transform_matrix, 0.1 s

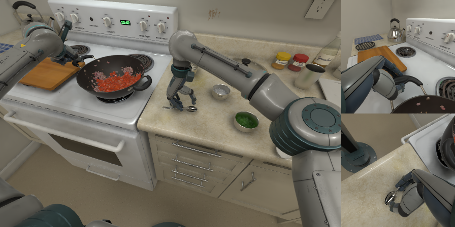R 541 71 30, 13 -56 -82, -19 79 -58, 40, tips 15 20 122, 21 76 123, 4 74 123, -12 75 120, -27 77 107. L 621 576 103, 56 -15 -81, -25 -97 0, 19, tips 15 -32 121, 24 -66 123, 6 -66 123, -8 -30 72, -16 -31 63. Camera 126 21 445, 64 17 -75, 26 -96 0
right matrix: -0.972 -0.194 0.135 0.541 -0.236 0.794 -0.561 0.071 0.002 -0.577 -0.817 0.030; gripper: 0.040; thumb: 0.015 0.020 0.122; index: 0.021 0.076 0.123; middle: 0.004 0.074 0.123; ring: -0.012 0.075 0.120; little: -0.027 0.077 0.107
left matrix: 0.788 -0.246 0.565 0.621 -0.198 -0.969 -0.146 0.576 0.583 0.002 -0.812 0.103; gripper: 0.019; thumb: 0.015 -0.032 0.121; index: 0.024 -0.066 0.123; middle: 0.006 -0.066 0.123; ring: -0.008 -0.030 0.072; little: -0.016 -0.031 0.063

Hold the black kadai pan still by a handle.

right matrix: -0.926 -0.312 0.214 0.538 -0.378 0.755 -0.536 0.069 0.005 -0.577 -0.817 0.029; gripper: 0.041; middle: 0.005 0.076 0.123
left matrix: 0.789 -0.247 0.563 0.621 -0.201 -0.969 -0.144 0.575 0.581 0.000 -0.814 0.103; gripper: 0.003; thumb: 0.020 -0.065 0.104; index: 0.021 -0.044 0.116; middle: 0.005 -0.045 0.113; ring: -0.008 -0.029 0.068; little: -0.016 -0.030 0.059
